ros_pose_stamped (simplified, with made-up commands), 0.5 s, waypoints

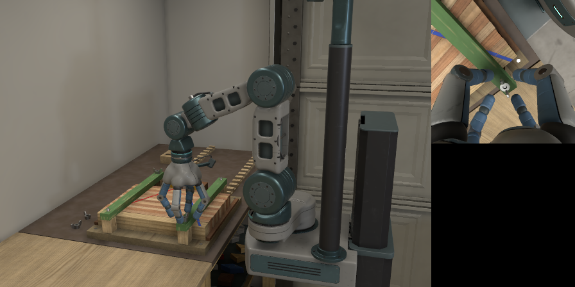R 354 118 115, 0 0 -100, -5 100 0, 52, tips 0 -36 157, 37 0 157, 0 35 157, -37 0 157. Base. Camera -110 1288 679, 29 -92 -27, -96 -29 -1
pose: {position: {x: 0.3540, y: 0.1181, z: 0.1147}, orientation: {x: 0.025, y: -1.000, z: 0.001, w: 0.002}}
gripper: {position: 0.0518}
thumb: {thumb_x: 0.0000, thumb_y: -0.0356, thumb_z: 0.1575}
index: {index_x: 0.0366, index_y: 0.0000, index_z: 0.1573}
middle: {middle_x: 0.0000, middle_y: 0.0352, middle_z: 0.1571}
ring: {ring_x: -0.0365, ring_y: 0.0000, ring_z: 0.1574}
base: {forward: 0.0000, left: 0.0000, turn_left: 0.000}

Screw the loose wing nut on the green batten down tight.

pose: {position: {x: 0.3524, y: 0.1224, z: 0.1147}, orientation: {x: 0.023, y: -1.000, z: 0.000, w: 0.001}}
gripper: {position: 0.0300}
thumb: {thumb_x: 0.0000, thumb_y: -0.0227, thumb_z: 0.1575}
index: {index_x: 0.0235, index_y: 0.0000, index_z: 0.1576}
middle: {middle_x: 0.0000, middle_y: 0.0227, middle_z: 0.1575}
ring: {ring_x: -0.0229, ring_y: 0.0000, ring_z: 0.1577}
